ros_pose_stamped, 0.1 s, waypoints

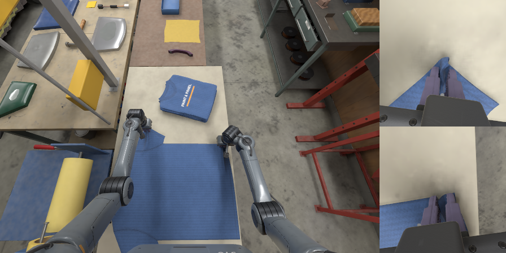R 439 -201 15, 0 0 -100, 1 -100 0, 14. L 539 271 14, 1 0 -100, 1 -100 0, 14. Base. Head 0 69. Camera 216 0 901, 36 0 -93, 0 -100 0
right_pose: {position: {x: 0.4388, y: -0.2007, z: 0.0145}, orientation: {x: -1.000, y: -0.003, z: 0.000, w: 0.001}}
right_gripper: {position: 0.0142}
left_pose: {position: {x: 0.5389, y: 0.2706, z: 0.0144}, orientation: {x: 1.000, y: 0.006, z: 0.003, w: 0.000}}
left_gripper: {position: 0.0142}
base: {forward: 0.0000, left: 0.0000, turn_left: 0.000}
head: {pan: 0.000, tilt: 1.201}

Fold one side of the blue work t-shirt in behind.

right_pose: {position: {x: 0.4371, y: -0.1971, z: 0.0115}, orientation: {x: -1.000, y: -0.003, z: 0.000, w: -0.001}}
right_gripper: {position: 0.0110}
left_pose: {position: {x: 0.5376, y: 0.2696, z: 0.0115}, orientation: {x: 1.000, y: 0.008, z: 0.000, w: -0.004}}
left_gripper: {position: 0.0117}
base: {forward: 0.0001, left: 0.0000, turn_left: 0.000}
head: {pan: -0.010, tilt: 1.202}
